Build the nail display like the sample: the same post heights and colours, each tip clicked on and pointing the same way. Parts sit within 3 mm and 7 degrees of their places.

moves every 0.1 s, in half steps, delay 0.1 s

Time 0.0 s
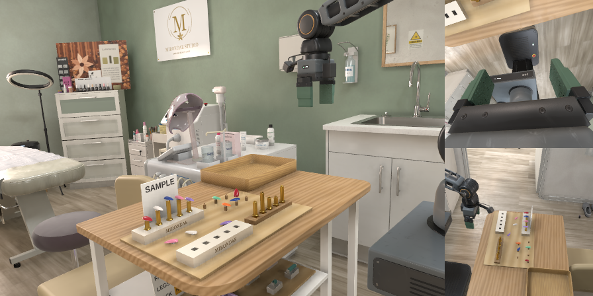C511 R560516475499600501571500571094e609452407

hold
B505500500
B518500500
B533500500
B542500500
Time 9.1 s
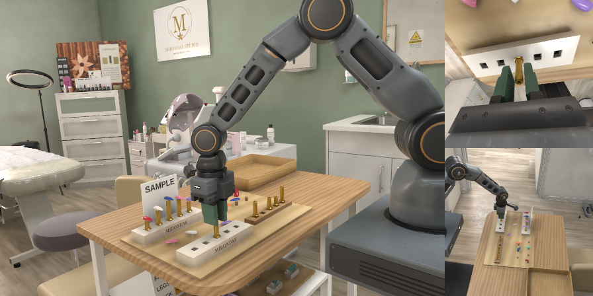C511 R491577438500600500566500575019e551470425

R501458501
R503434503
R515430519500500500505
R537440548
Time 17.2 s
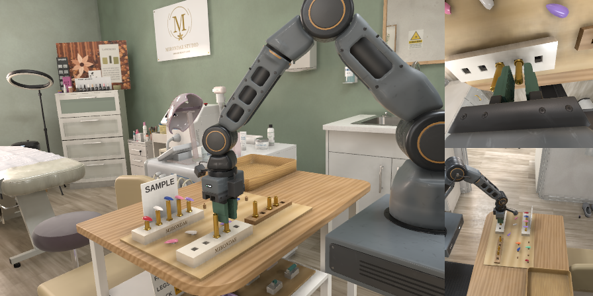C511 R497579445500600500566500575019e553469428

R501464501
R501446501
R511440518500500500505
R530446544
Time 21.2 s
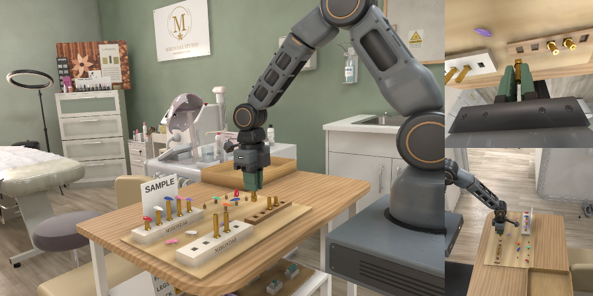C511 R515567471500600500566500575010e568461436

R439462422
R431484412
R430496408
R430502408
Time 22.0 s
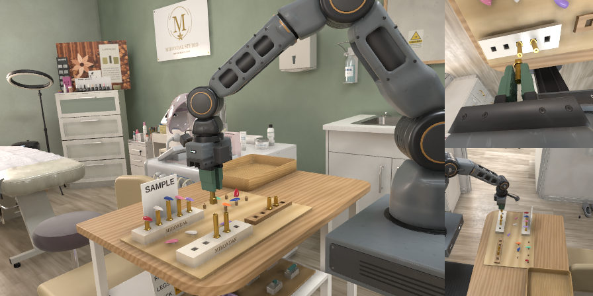C511 R489559436500600500566500575010e558464422

R490576488
R500562500
R501540501
R501518501
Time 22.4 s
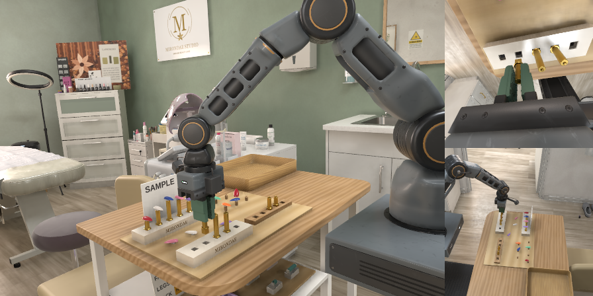C511 R485572431500600500566500575010e549470422

hold
R500500500
hold
R500500500
R500504500
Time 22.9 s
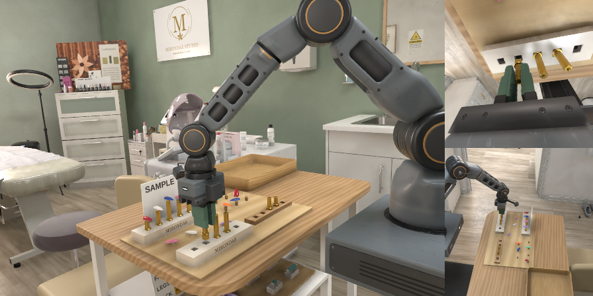C511 R485576431500600500566500575010e548471422

R500508500
R500510500
R500510500
R500508500
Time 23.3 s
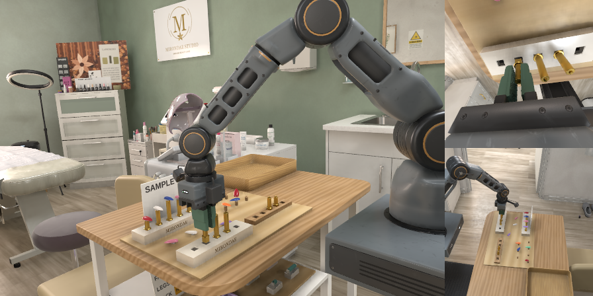C511 R485578431500600500566500575010e547472422

R500508500
R500510500
R500510500
R500510500
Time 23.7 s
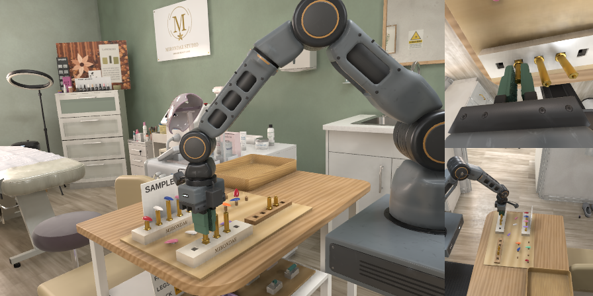C511 R485580431500600500566500575010e546473422

R501508501
hold
hold
R500502500501500499510
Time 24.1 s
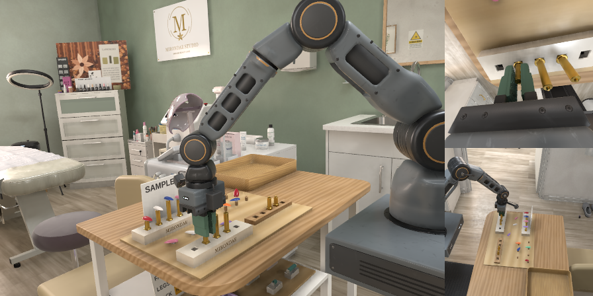C511 R485581431500600499566501575010e546474422

R500502500501500499509
hold
hold
hold
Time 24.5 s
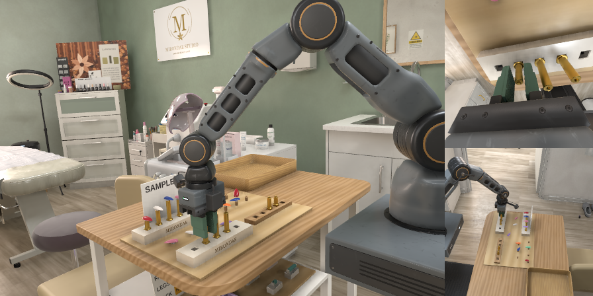C511 R485581431500600500566500575020e545474422

hold
R500492500
R500478500
R501454501
R503432506
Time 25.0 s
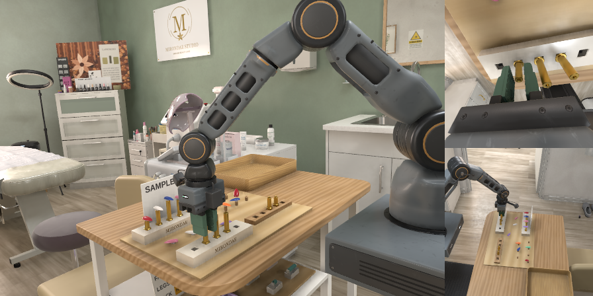C511 R485579431500600500566500575019e546473422

R518428525500500500505
R542444555
R563466580
R572486591
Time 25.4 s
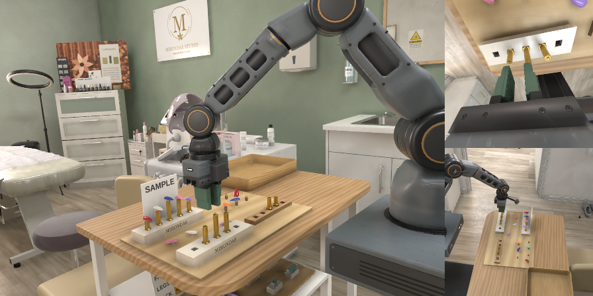C511 R488566435500600500566500575019e556465423

R574498593
R574502593
R575502596500500500500
R575500596
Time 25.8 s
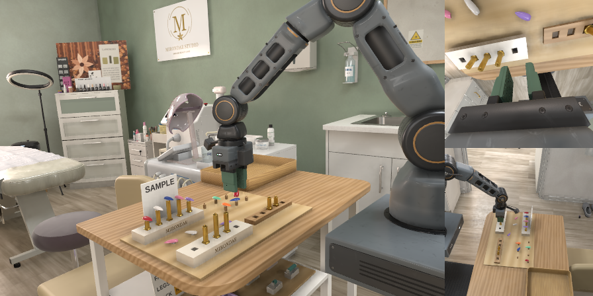C511 R505564457500600500566500575024e565461430

R574506593
R573514592
R561534578
R543556553
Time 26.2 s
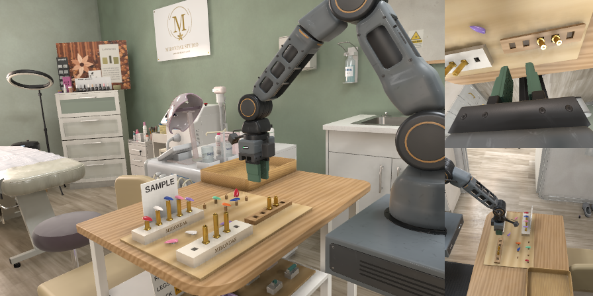C511 R522565477500600500566500575024e572460437

R524562530
R508548512
R502530504
R500512500
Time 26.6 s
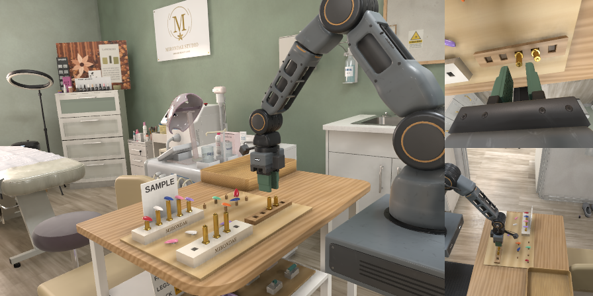C511 R528576485500600500566500575024e569465445

hold
hold
hold
R500508500
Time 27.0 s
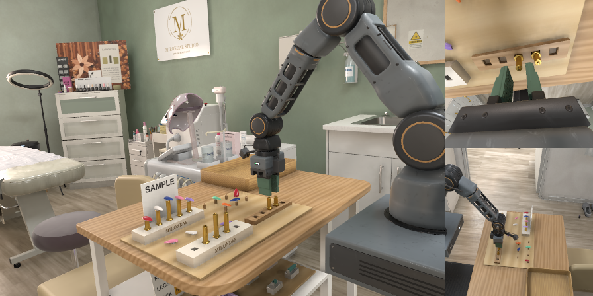C511 R528578485500600500566500575024e568465446

R501518501
R501526501
R500530500
R500526500
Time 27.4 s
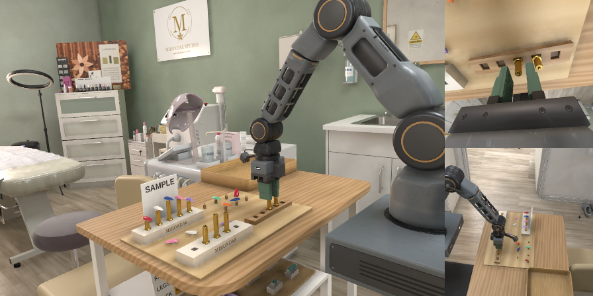C511 R528582486500600500566500575024e566467447

R500518500
R500510500
hold
hold
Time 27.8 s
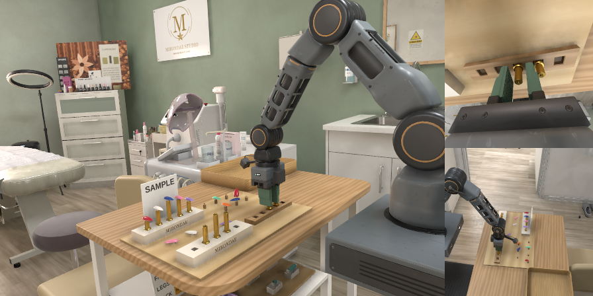C511 R528585486500600500566500575024e564469449

R500500500500500500475
hold
hold
hold
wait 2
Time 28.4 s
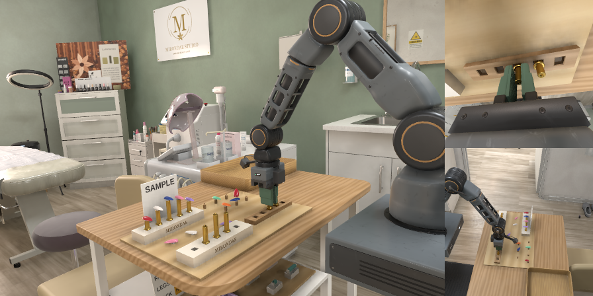C511 R528586486500600500566500575011e564469449

hold
hold
R500486500
R499472499
R495456493
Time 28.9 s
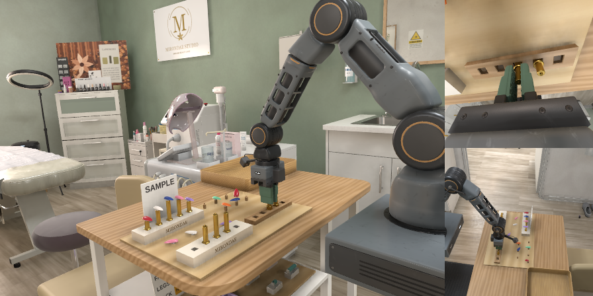C511 R528583486500600500566500575010e565468449

R487446482
R469454457
R452472434
R442488422
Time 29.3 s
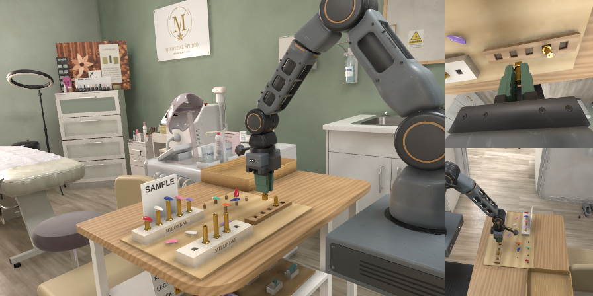C511 R523574479500600500567500575010e568464442

R439496416
R439500416
R442502419
R452510434
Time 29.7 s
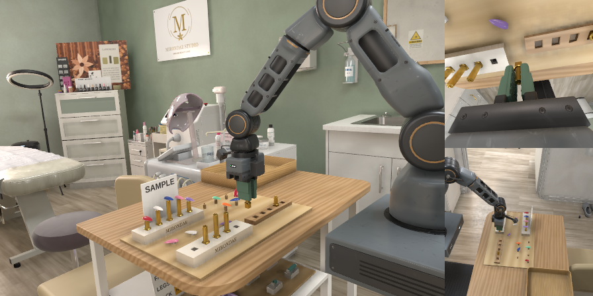C511 R510573460500600500566499575010e563463434

R464520450
R478524471
R491522489
R499514499
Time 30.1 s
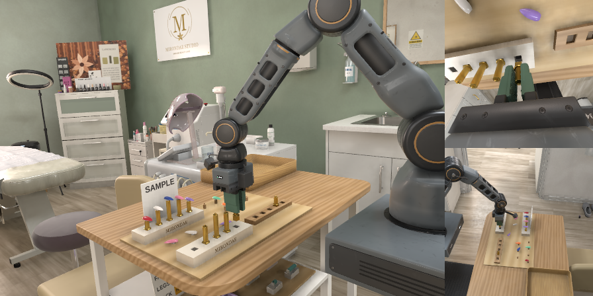C511 R503577451500600500566500575010e557466430

hold
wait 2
R501502501
R501506501
R501510501
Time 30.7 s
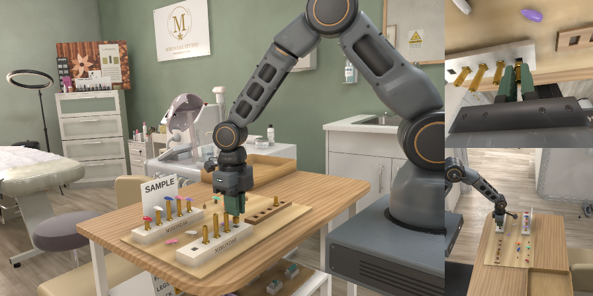C511 R503578451500600500566500575010e556467431

R500510500
R500508500
R500508500
R500508500
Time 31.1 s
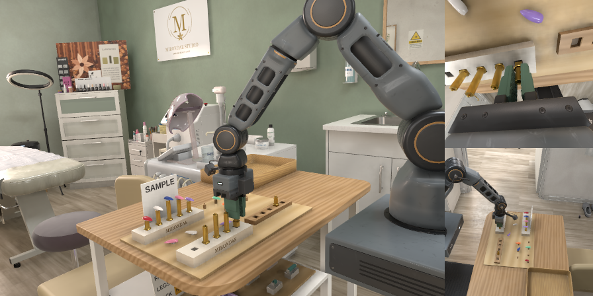C511 R503580451500600500566500575010e555468431

R500508500
R500510500
R500510500
R500506500
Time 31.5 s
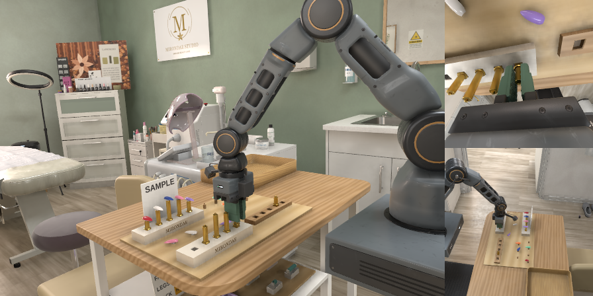C511 R503582451500600500566500575010e554469432

hold
hold
R500500500500502500510
R500500500500502500509
hold
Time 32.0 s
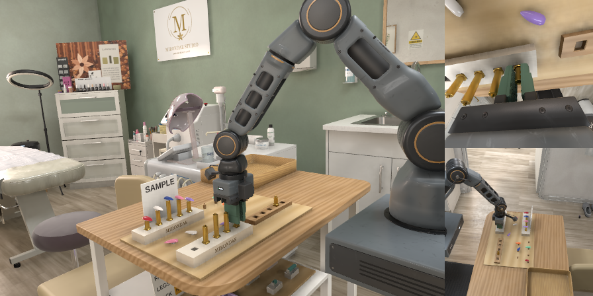C511 R503583451500600500567500574010e553469432

hold
hold
hold
R501492501
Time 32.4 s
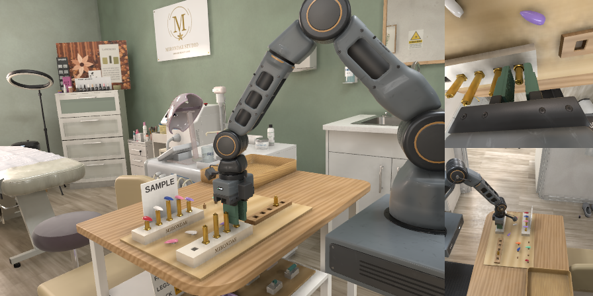C511 R503583451500600500567500574019e553469432

R500480500
R500460500
R501438501
R515430519500500500506
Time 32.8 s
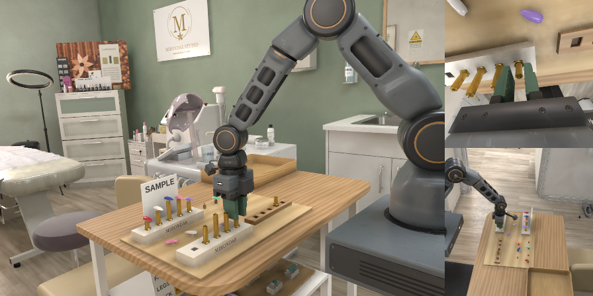C511 R503579451500600500567500574019e556467431

R534440548
R552460573
R564482584500498500500
R570496589
